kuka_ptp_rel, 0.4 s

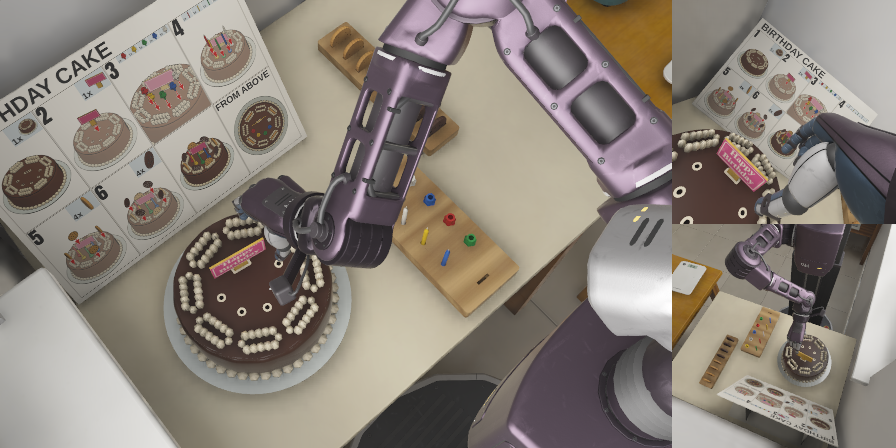R joints 112 9 -127 126 43 -74 138, 445 40 188, 16 10 -98, 99 -5 16, 37, tips 12 3 105, 12 69 105, 5 36 62, -9 34 56, -18 33 50. Torso joints 651. Base. Camera 140 213 991, 28 -28 -92, -72 -70 -1

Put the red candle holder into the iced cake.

PTP_REL {A1 0.19, A2 15.13, A3 -3.49, A4 4.73, A5 -3.59, A6 16.50, A7 -28.98}
GRIP(16.7)
SET_thumb({thumb_x 0.0, thumb_y 11.9, thumb_z 0.1})
SET_index({index_x 0.0, index_y -8.3, index_z 0.1})
